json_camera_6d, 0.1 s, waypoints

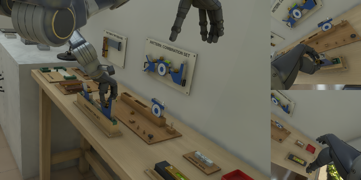R 139 -133 675, -12 93 34, 82 -10 56, 96, tips 15 -12 123, 21 106 124, 4 106 125, -13 107 122, -28 104 102. L -114 50 1082, -11 94 33, -62 20 -76, 16, tips 16 -32 124, 24 -63 125, 6 -62 125, -10 -42 56, -22 -41 51. Base. Camera 534, 12 -93 -34
{"right": {"position": [0.139, -0.133, 0.675], "rotation": [-0.558, -0.349, 0.753, 0.821, -0.100, 0.562], "gripper": 0.096, "thumb": [0.015, -0.012, 0.123], "index": [0.021, 0.106, 0.124], "middle": [0.004, 0.106, 0.125], "ring": [-0.013, 0.107, 0.122], "little": [-0.028, 0.104, 0.102]}, "left": {"position": [-0.114, 0.050, 1.082], "rotation": [0.778, 0.290, -0.557, -0.619, 0.199, -0.760], "gripper": 0.016, "thumb": [0.016, -0.032, 0.124], "index": [0.024, -0.063, 0.125], "middle": [0.006, -0.062, 0.125], "ring": [-0.010, -0.042, 0.056], "little": [-0.022, -0.041, 0.051]}, "base": [0.000, 0.000, 0.000]}

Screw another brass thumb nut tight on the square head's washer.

{"right": {"position": [0.139, -0.133, 0.675], "rotation": [-0.558, -0.350, 0.753, 0.821, -0.101, 0.562], "gripper": 0.096, "thumb": [0.015, -0.012, 0.123], "index": [0.021, 0.106, 0.124], "middle": [0.004, 0.106, 0.125], "ring": [-0.013, 0.107, 0.122], "little": [-0.028, 0.104, 0.102]}, "left": {"position": [-0.114, 0.052, 1.082], "rotation": [0.968, 0.182, -0.172, -0.223, 0.312, -0.924], "gripper": 0.017, "thumb": [0.016, -0.031, 0.124], "index": [0.024, -0.062, 0.125], "middle": [0.006, -0.062, 0.125], "ring": [-0.010, -0.040, 0.059], "little": [-0.021, -0.039, 0.054]}, "base": [0.000, 0.000, 0.000]}
